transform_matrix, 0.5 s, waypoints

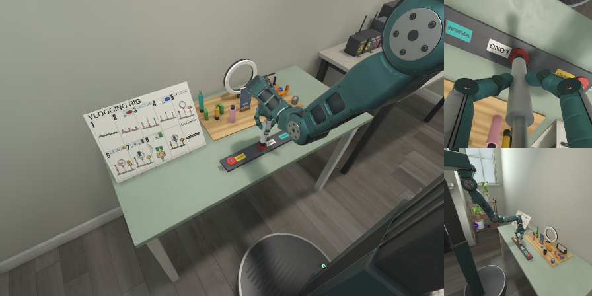R 436 -220 130, 0 0 -100, 35 94 0, 19, tips 0 -16 152, 17 10 152, -16 9 152. Base. Camera 61 434 846, 46 -47 -76, -72 -70 0
matrix: -0.936 0.352 0.002 0.436 0.352 0.936 -0.003 -0.220 -0.003 -0.002 -1.000 0.130; gripper: 0.019; thumb: 0.000 -0.016 0.152; index: 0.017 0.010 0.152; middle: -0.016 0.009 0.152
base: 0.000 0.000 0.000

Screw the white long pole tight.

matrix: -0.163 0.987 0.000 0.437 0.987 0.163 0.001 -0.220 0.001 0.000 -1.000 0.129; gripper: 0.004; thumb: 0.000 0.006 0.139; index: -0.012 -0.006 0.132; middle: 0.011 -0.006 0.133
